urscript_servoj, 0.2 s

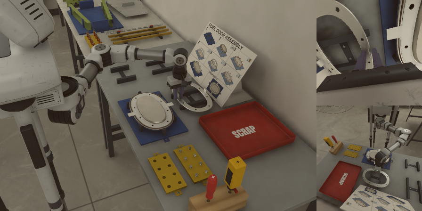R joints -57 96 89 90 84 91 57, 784 107 892, 0 0 -100, -100 1 0, 20. Torso joints 587. Base. Camera 191 -951 1788, 33 71 -62, 91 -41 1
servoj([-0.9875, 1.6740, 1.5525, 1.5766, 1.4632, 1.5891, 0.9902])
rq_move(209)
set_torso([0.587])
set_base([0.000, 0.000, 0.0000])

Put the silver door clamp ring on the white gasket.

rq_move(255)
set_base([0.000, 0.000, 0.0001])
